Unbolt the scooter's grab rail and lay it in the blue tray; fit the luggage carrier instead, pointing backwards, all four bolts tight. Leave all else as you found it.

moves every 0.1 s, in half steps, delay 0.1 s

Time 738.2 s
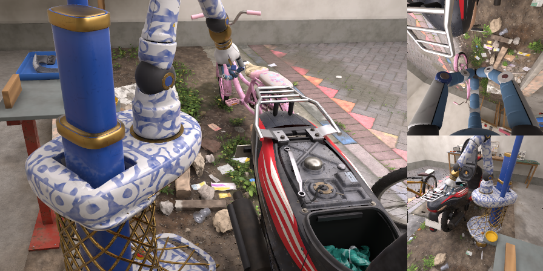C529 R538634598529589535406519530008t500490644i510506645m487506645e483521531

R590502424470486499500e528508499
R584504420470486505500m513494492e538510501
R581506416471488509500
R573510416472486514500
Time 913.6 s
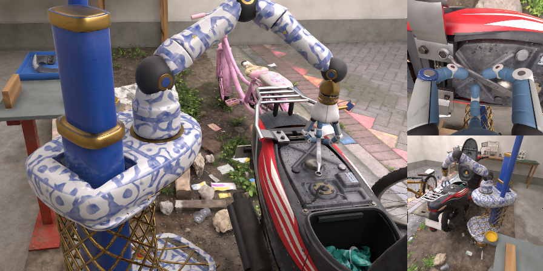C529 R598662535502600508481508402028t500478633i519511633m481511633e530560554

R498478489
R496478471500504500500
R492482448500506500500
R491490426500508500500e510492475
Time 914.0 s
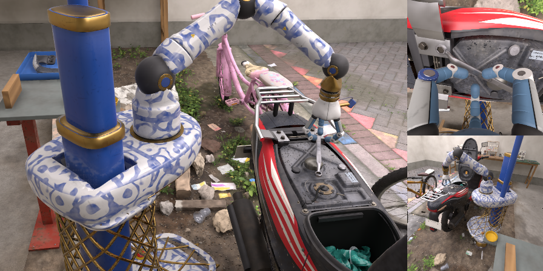C529 R597658528502600508479508403028t500478633i519511633m481511633e530557551

R488496407498510501500
R488504397498510501500
R489508401500508500500
R492516414498506501500
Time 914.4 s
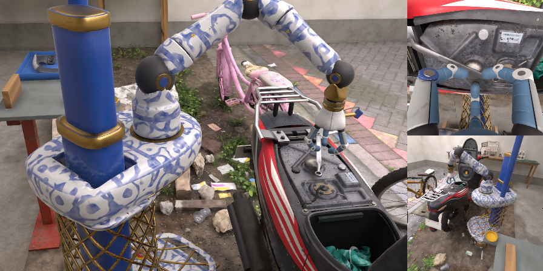C529 R595658507502600508472508404028t500478633i519511633m481511633e534557542

R495524430498504501500
R498532443
R502536453499502498500
R503538463
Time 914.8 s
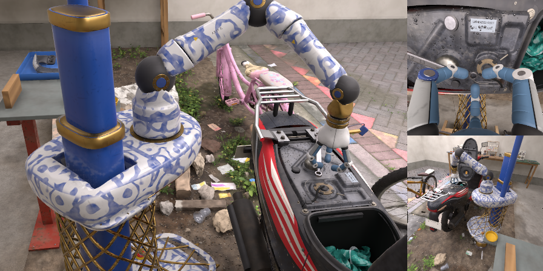C529 R594665494502600507470507405028t500478633i519511633m481511633e539561535

R503536473500500500500
R501530483
R498522491
R496516498
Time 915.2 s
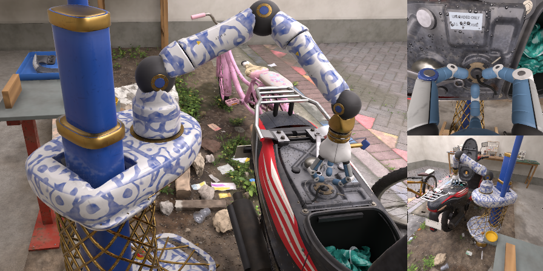C529 R594672490502600507470507405028t500478633i519511633m481511633e542565531

R497508500
R499502498
hold
R500500500
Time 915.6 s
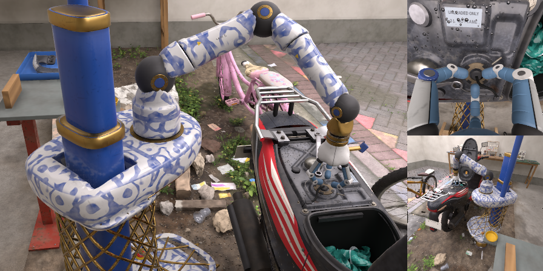C529 R594673490502600507470507405028t500478633i519511633m481511633e543566531

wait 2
R493500501
R486500502
R481498503
R481498503
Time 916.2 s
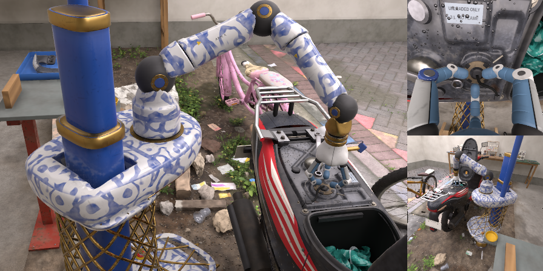C529 R592673490502600507470507405028t500478633i519511633m481511633e542564532

R481500503
R484500503e495496510
R490500504
hold
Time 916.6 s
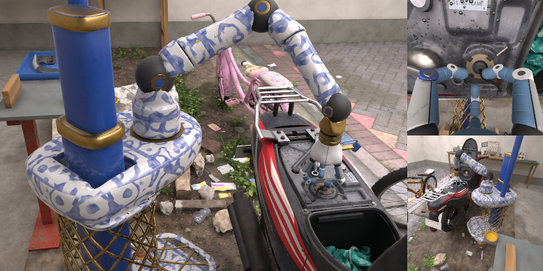C529 R589673491502600507470507405028t500478633i519511633m481511633e541563533

hold
R490498501500502500500
R481494503500504500500
R479492503500506500500
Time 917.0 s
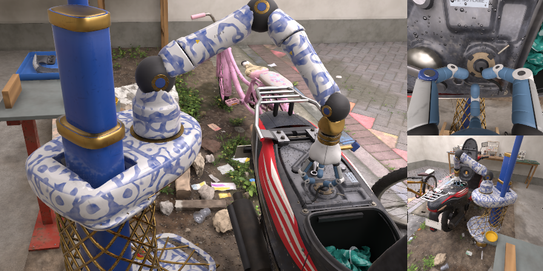C529 R588672491502600507469507405028t500478632i519511633m481511633e540561534

R480494504500506500500
R485496505
hold
hold
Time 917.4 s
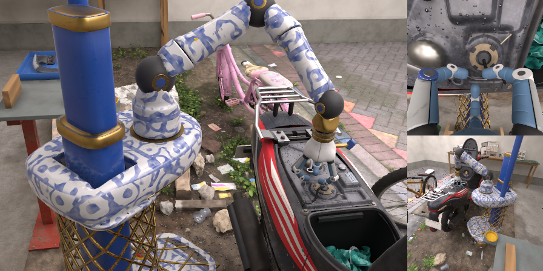C529 R585671492503600507465508406028t500478632i519511633m481511633e538559534

R497502500
R494500500498500501500
R489498502498504501500
R481496503500506500500
R477496504500506500500
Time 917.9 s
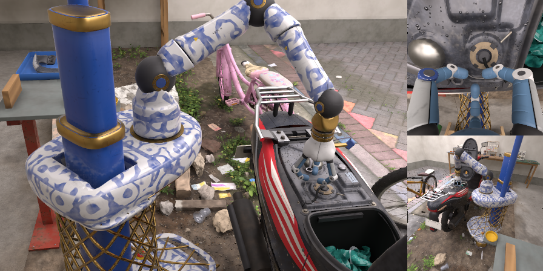C529 R584670492503600507463507407029t500478633i519511633m481511633e537558535

R478496506500506500500
R484498506500504500500
Rt500501500
hold
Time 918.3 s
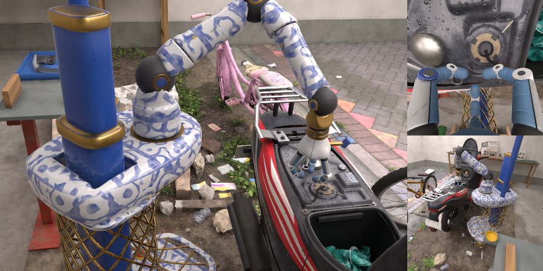C529 R581669493503600507459508409029t500477633i519511633m481511633e536557536

hold
R484500506498502501500t500502500
R474500509498508501500
R469500511500510500500
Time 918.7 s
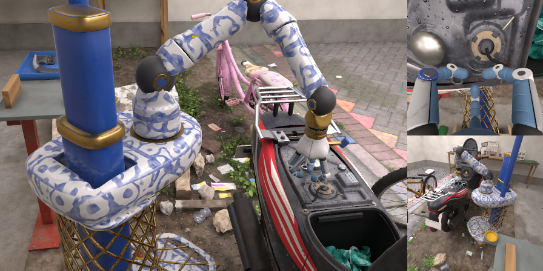C529 R578669494503600506455507411029t500478633i519511633m481511633e535556537

R468500512500508500500
R468500515500508500500
R468500515500508500500t500502499
R466502516498508501500
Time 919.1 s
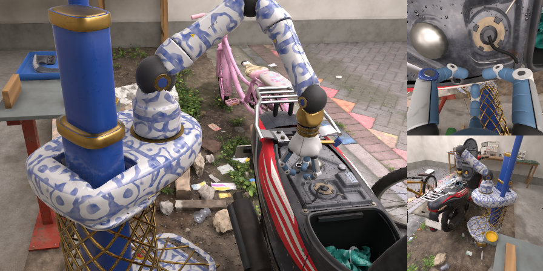C529 R574669495505600506448508415029t500477633i519511633m481511633e532553538

R465502517500508503500
R466502519501506502500
R466502519500506500500
R472502516t500503499
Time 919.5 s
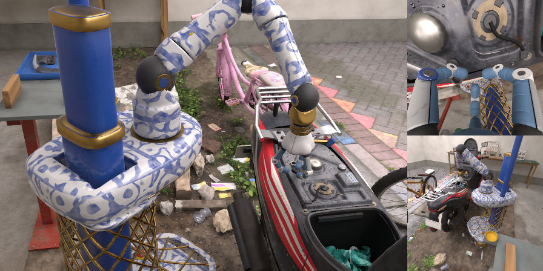C529 R570669497505600506441507420029t500477633i519511633m481511633e530551540

R479502513
Rt500504498
hold
R484502512
R475502517500500500500t500504498
R466500522500504500500
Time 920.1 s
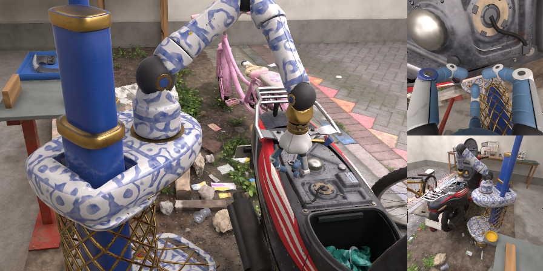C529 R569669498505600506439507421029t500477633i519511633m481511633e529550541

R461500526500504500500t500504498
R461500528501504502500t500505498
R462500530501504502500e479488521
R461500531500506500500e477488522
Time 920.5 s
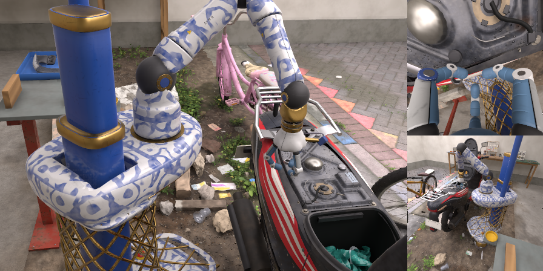C529 R565669501505600506433508426029t500477633i519511633m481511633e526548544

R459500533498504501500e476484518
R459500535498504501500e476482515
R459500538500502500500e475484517
R459500538500502500500
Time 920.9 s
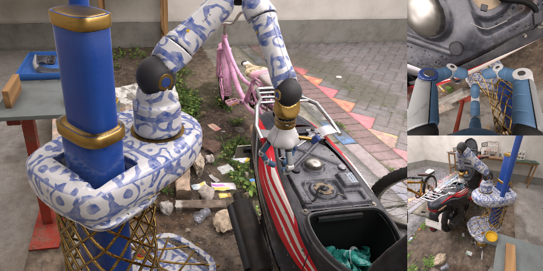C529 R561669504505600504426507433029t500477633i519511633m481511633e523546547

R467500532t500506497
R474502525501492502500
R477502525
hold
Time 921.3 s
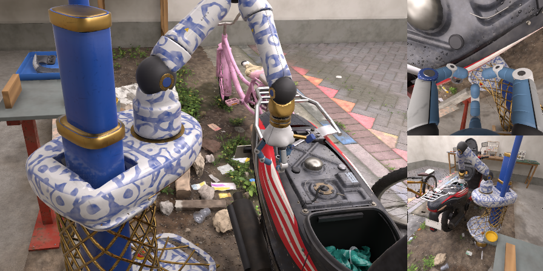C529 R559669506505600504423507437029t500477633i519511633m481511633e522546547

hold
R474500528500492500500
R472500532t500507496
R472500535500492500500
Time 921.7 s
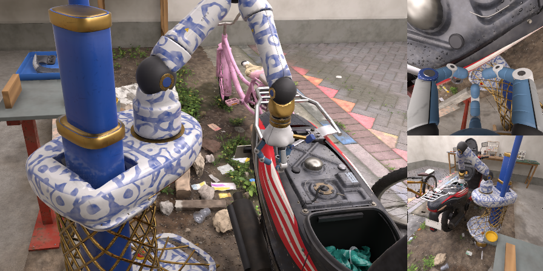C529 R558669506506600504422507438029t500477633i519511633m481511633e521546548

R470502536500494500500
R469500535500494500500
R469500535500492500500
R470500536500492500500
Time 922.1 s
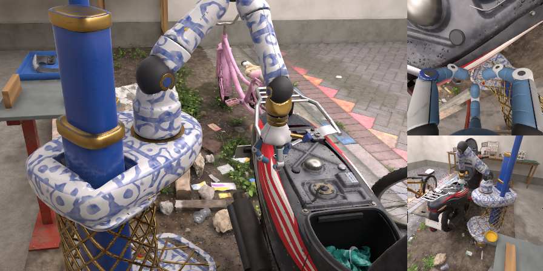C529 R557669508506600504419507441028t500478632i519511633m481511633e520545549

R470500536500494500500
R469500537
R469500537500492500500
R470500539500492500500
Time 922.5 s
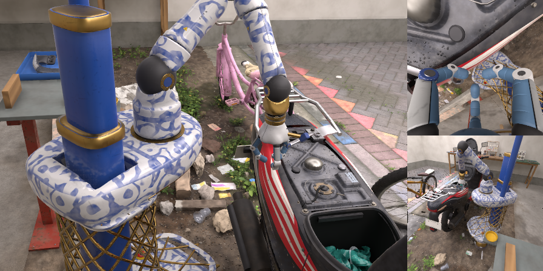C529 R555669509506600503417507444028t500478632i519511633m481511633e519544550

R470500539500492500500
Rt500505497
hold
hold
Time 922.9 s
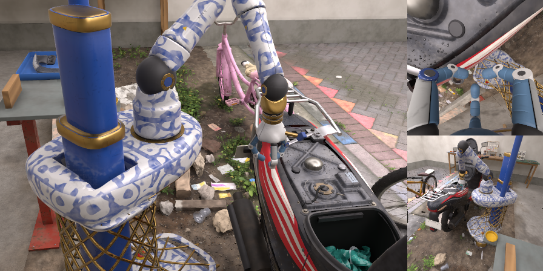C529 R554669511506600503416507446028t500478633i519511633m481511633e518544551

R475500535500488500500
R473500539500490500500
R473500539500490500500
R475500538500490500500
R476500537
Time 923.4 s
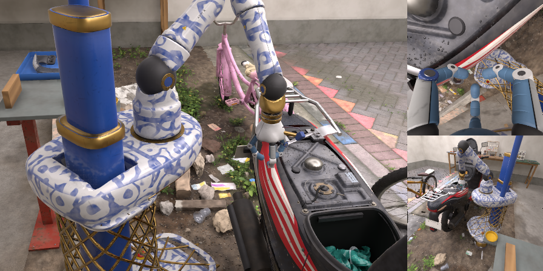C529 R553669512506600503415507449028t500478632i519511633m481511633e517544551

hold
hold
R478500535
R476500537500488500500
R475500538t500504498
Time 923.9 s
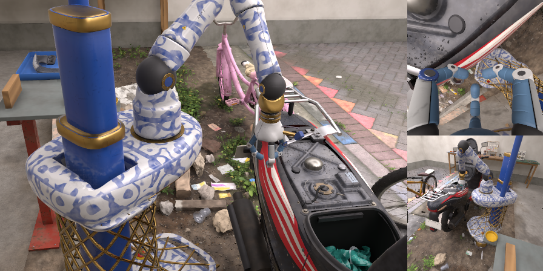C529 R553669512506600503414507450028t500478632i519511633m481511633e516544552

R476500539500488500500
hold
R497498505499500498500
hold
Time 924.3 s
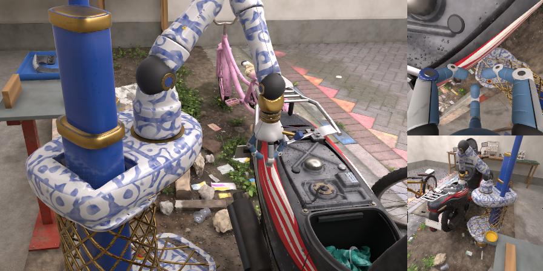C529 R554669512506600504412507453028t500478633i519511633m481511633e517544551

hold
hold
Rt500503498
R491498514500488500500
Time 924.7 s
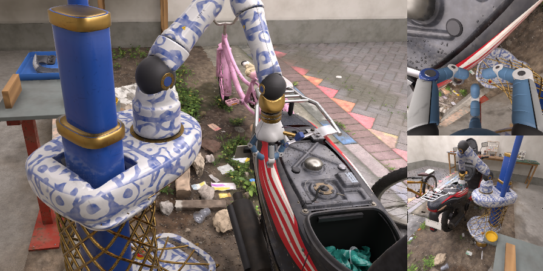C529 R554669512507600503412507453028t500479632i519511633m481511633e517544551

R496500511501468502500
R502502509501452502500t500503498
R505502503500460500500t500502498
R506500498500476500500
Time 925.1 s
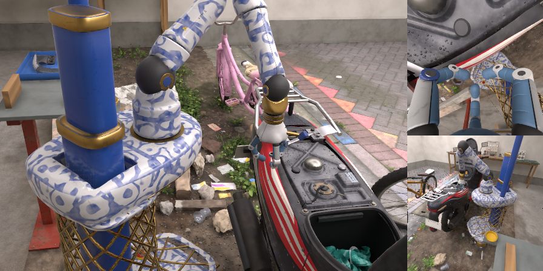C529 R556669510505600505426507433026t500481631i519511633m481511633e519544549

R507498496500484500500t500499500
R512498492499486498500
R512500490499488498500t500498501
R512500490500490500500
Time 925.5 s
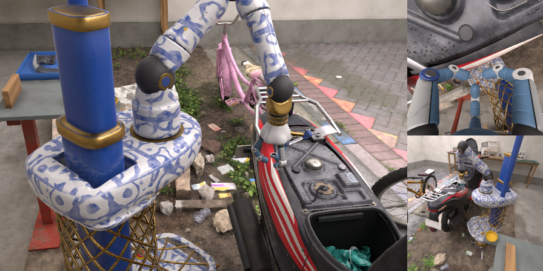C529 R558669509505600505431507428027t500480631i519511633m481511633e521545547

R513498491500492500500t500498502
R511496491500494500500
R506492495
R503484497
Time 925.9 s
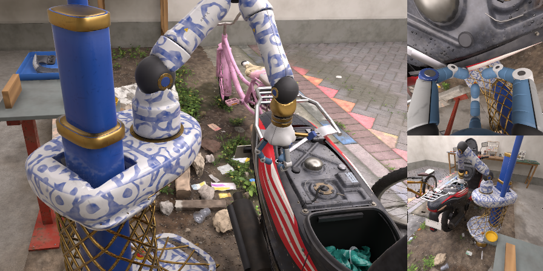C529 R560668507504600505434507425028t500478633i519511633m481511633e523546546

R500474500
R500472500
R500484500
hold
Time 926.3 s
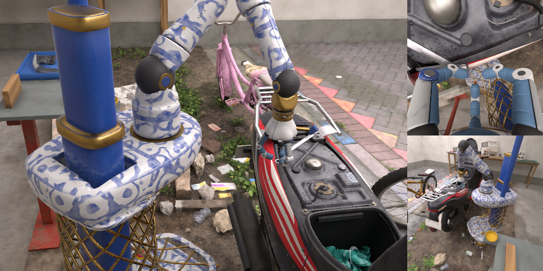C529 R560664507504600505434507425028t500478633i519511633m481511633e520543546

hold
R501498502t500499500
R507494508i501500500m499500500
R513490515
R522484526t500499500
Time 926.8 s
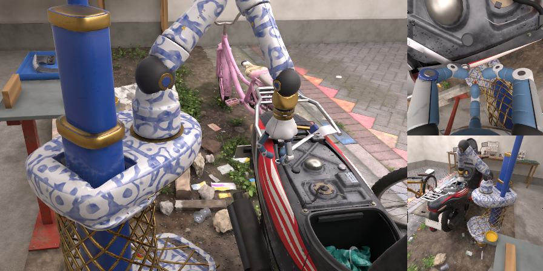C529 R561663508504600505434507425029t500478633i519511633m481511633e519543547

R533478538
R545474549502500499500
R550476555503502495500
R553482558508504491500
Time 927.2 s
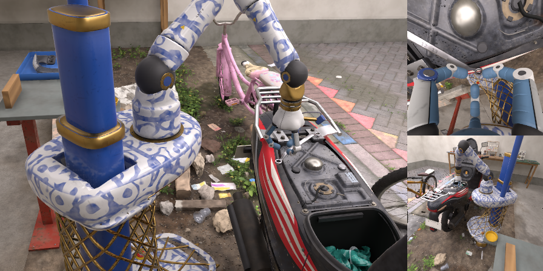C529 R569658517505600506434508425030t500477633i520511633m480511633e516544552

R554488559514506488500e499506508
R557494559517506486500
R558500558518506481500
R552502550518508481500
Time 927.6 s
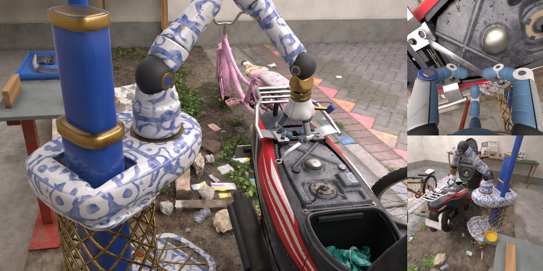C529 R583656531516597516432523430030t500477633i520511633m480511633e517545553

R542500543515506484500
R530500532511504488500
R520500520509504492500
R511500509
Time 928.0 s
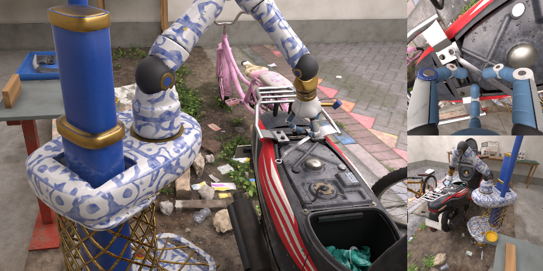C529 R590656539524594523432534435030t500477633i520511633m480511633e518545552

hold
hold
hold
hold
hold
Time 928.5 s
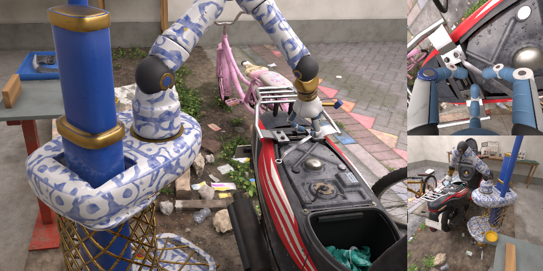C529 R590656539526594524432535435030t500477633i520511633m480511633e519545551

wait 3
R498506501
R497512503500498500500
R498520504
R498526504
R498526504
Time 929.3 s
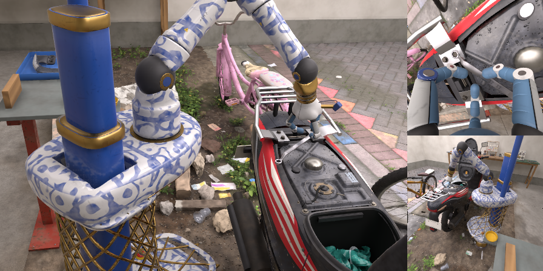C529 R590660540525594524433535435030t500477633i520511633m480511633e520547552

R500522500
R500516500
R500512500
hold
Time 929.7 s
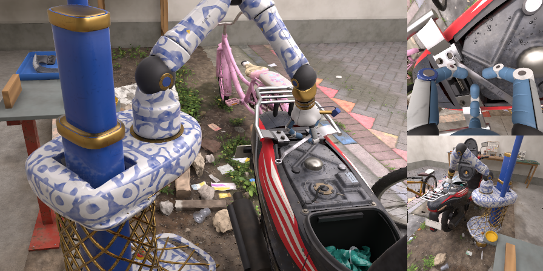C529 R590664540525594524433535435030t500477633i520511633m480511633e522549552

hold
Rt500503500i497499500m503499500
Rt500505500i495498500m504498500
Rt500505500m504498500
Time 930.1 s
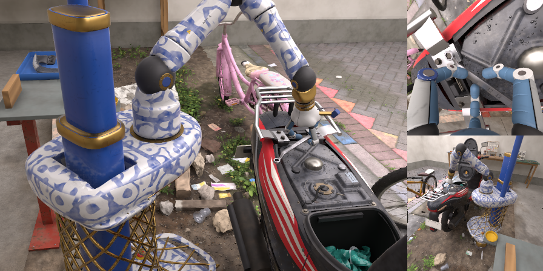C529 R590664540525594524433535435028t500478633i519511633m481511633e522549552

Rt500504500i496497500m504497500
Rt500503500i496497500m504497500
Rt500503500i496498500m504498500
Rt500504500
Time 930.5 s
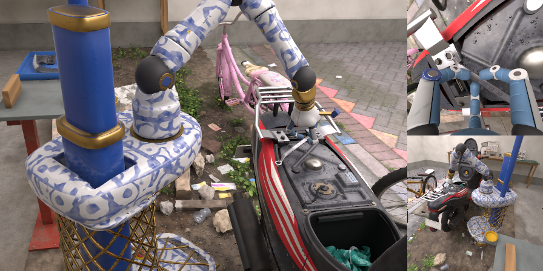C529 R590664540525594524433535435017t500483632i514508633m486508633e522549552

Rt500500499i498499498m502499498
Rt500501498i495498496m505498496
hold
Rt500502499i494497497m506497497
hold
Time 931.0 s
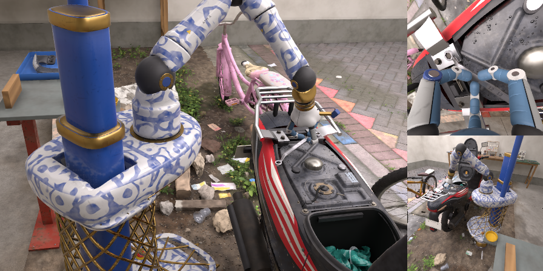C529 R590664540525594524433535435012t500487630i513506632m487506632e522549552

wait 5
R500500503
hold
hold
R499494498497498503500
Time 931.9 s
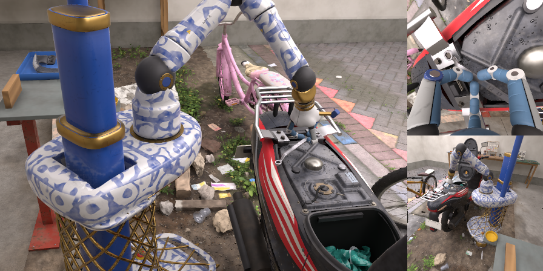C529 R590664540525594524433535435012t500487630i513506632m487506632e522549552

R497488497495498504500
R497488497494500505500
R499492498495500507500
R500496500
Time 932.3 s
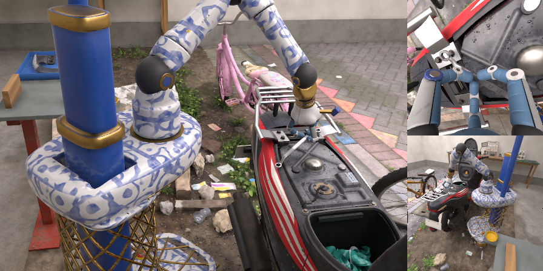C529 R589662540522595521432530433011t500487630i513505633m487505633e521549553

R503496503498500501500
R501494502
R499494498
R499492498498500501500
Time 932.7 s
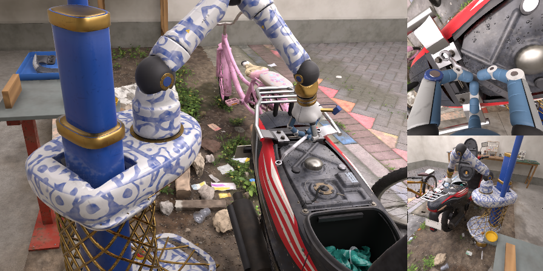C529 R590662540521596521432529433011t500487630i513505633m487505633e521549554

R501490502497500503500
R501488502495500504500
R501486502495500507500
R503484503494500508500
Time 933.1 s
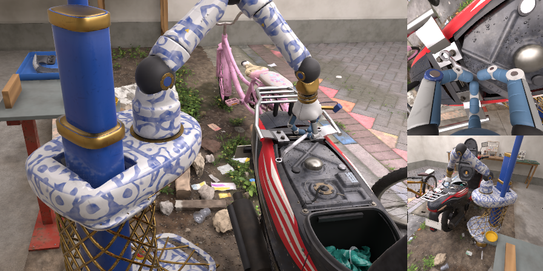C529 R590659540519596518431526432011t500487630i513505633m487505633e520549555

R503482503491500508500
R501484502492500507500
R500486500
R502492499498500501500
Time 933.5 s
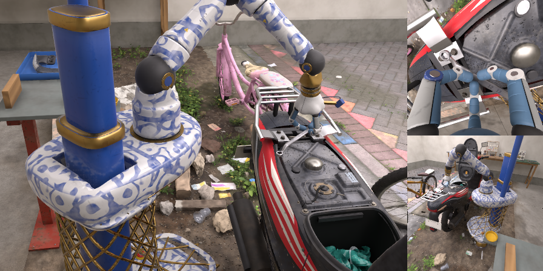C529 R590656540514598514430519431011t500487630i513505633m487505633e518550558

R500496500
hold
hold
R497498497500496500500
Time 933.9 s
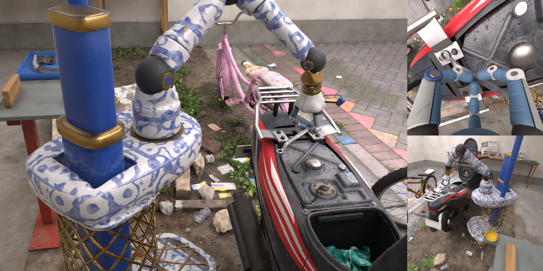C529 R590655540514598513430519431011t500487630i513505633m487505633e518550558

R493500492500490500500
R490500485500484500500
R486498481500476500500
R482498476500470503500
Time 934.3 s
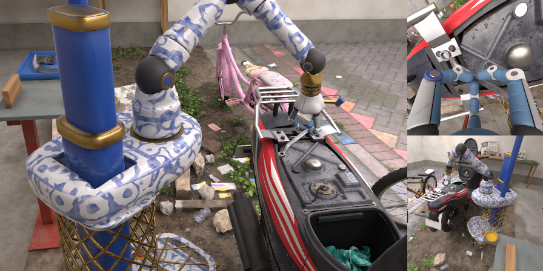C529 R587655537512598515441519421011t500487630i512505633m487505633e519548555

R478498471500466503500
R478498471500464500500
R478498471500464500500
R478500471500464500500
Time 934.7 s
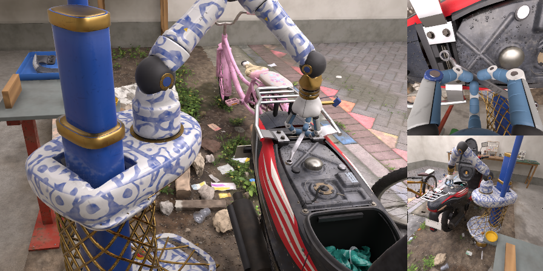C529 R583655532508598517461519410011t500487630i512505633m487505633e520545549

R478500471500464500500
R478500471501466502500
R478500471501466502500
R481508475501470502500
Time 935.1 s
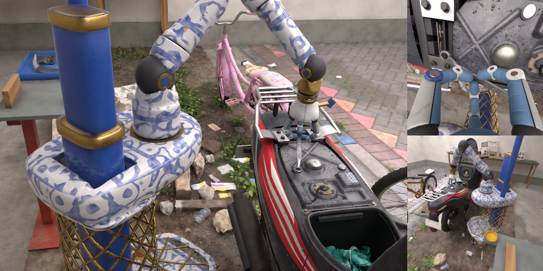C529 R578656526503598519486520403011t500487630i513505633m487505633e521543544

R482518476503476500500
R486530481506486500500
R488538486507492499500
R491538489507498499500e525520486
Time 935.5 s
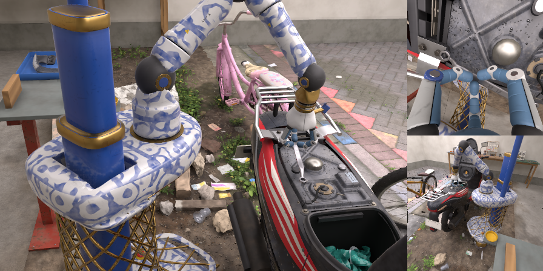C529 R574663521500597524499524403011t500487630i513505633m487505633e525545539

R494534490507500499500e525520489
R496526495506500500500
R496516495
R499508498
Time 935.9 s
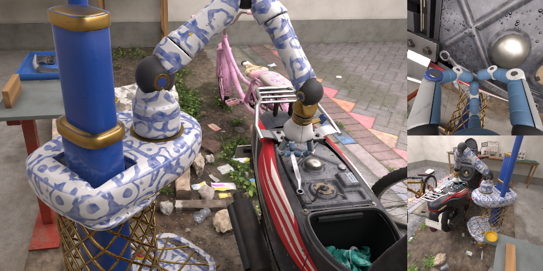C529 R574668520500596527499527404011t500487630i513505633m487505633e529548537

hold
hold
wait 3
R500502500
R500508500
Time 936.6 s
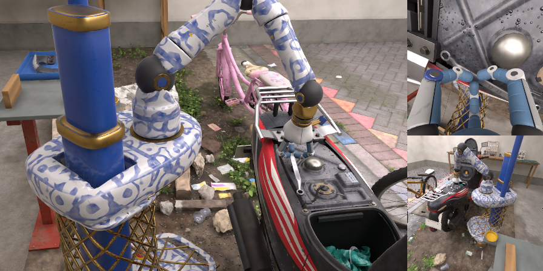C529 R574669520500596527499527404011t500487630i513505633m487505633e530549537

R500510500
R500510500502500499500
R499508498
R500498500500500500500
